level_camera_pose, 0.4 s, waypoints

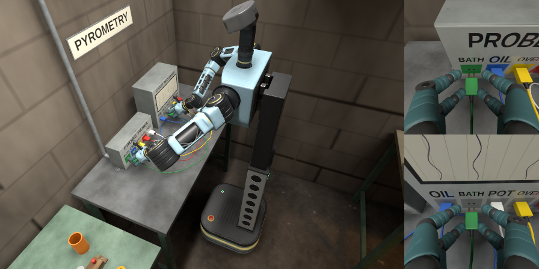R -208 1055 1284, -71 62 32, 40 -1 91, 33, tips 19 -25 131, 19 24 131, -19 17 131, -19 -18 131. L -373 1055 903, -71 63 32, 41 0 91, 32, tips 19 24 131, 19 -24 131, -19 -18 130, -19 18 130. Base. Camera 1988, -1 70 71, 100 1 0
R448764571429562532540499591033t500500500i500500500m500500500r500500500 L407764476429563532541500591032t500500500i500500500m500500500r500500500 B500500500

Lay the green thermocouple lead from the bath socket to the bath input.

R447764571m500477490r500523490 L406764476429564531540500592032m500523490r500477490
